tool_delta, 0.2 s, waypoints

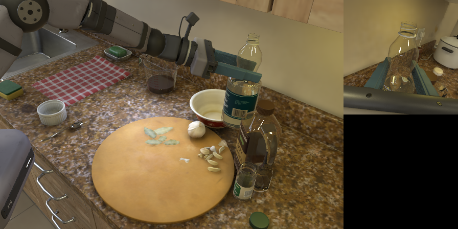R 215 393 697, 96 27 -2, -2 -2 -100, 53. Camera 655, 1 61 79, 100 -1 0

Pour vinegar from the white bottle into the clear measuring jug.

R503500498500500500490
